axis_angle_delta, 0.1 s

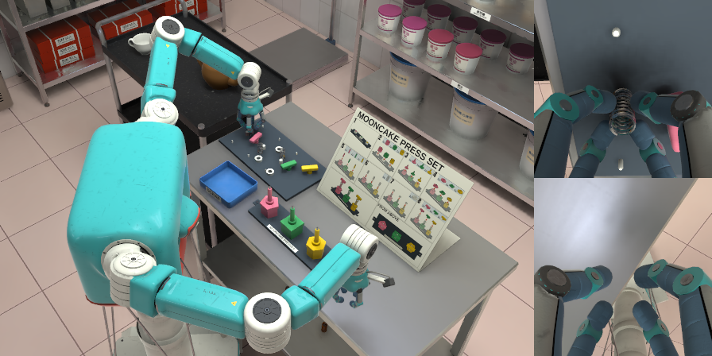R 547 -205 103, -1 0 -100, -93 -36 1, 27, tips 0 -20 123, 20 0 123, 0 20 123, -20 0 123. L 310 545 45, 0 0 -100, 99 -16 0, 20, tips 0 17 123, 16 0 123, 0 -16 123, -16 0 123. Base. Camera 319 -1009 1339, 2 71 -71, 100 -4 -1

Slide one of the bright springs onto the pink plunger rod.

right position: 0.0 0.0 0.0; gripper: 2.7; thumb: 0.0 0.0 0.0; index: 0.0 0.0 0.0; middle: 0.0 0.0 0.0; ring: 0.0 0.0 0.0
left gripper: 0.1; thumb: 0.0 -0.4 -0.1; index: -0.6 0.0 -0.2; middle: 0.0 0.6 -0.2; ring: 0.5 0.0 -0.2
base: 0.0 0.0 0.0
